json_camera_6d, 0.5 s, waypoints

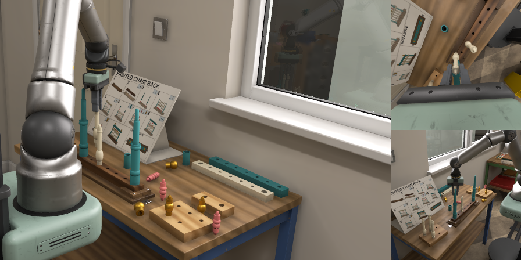R -333 -77 1580, -6 95 31, -18 29 -94, 17. Base. Camera 657, 7 -95 -31
{"arm": {"position": [-0.333, -0.077, 1.580], "rotation": [0.982, 0.116, -0.150, -0.178, 0.292, -0.940], "gripper": 0.017}, "base": [0.000, 0.000, 0.000]}

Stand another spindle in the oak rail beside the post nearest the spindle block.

{"arm": {"position": [-0.347, -0.042, 1.565], "rotation": [0.963, 0.141, -0.229, -0.261, 0.280, -0.924], "gripper": 0.000}, "base": [0.000, 0.000, 0.000]}
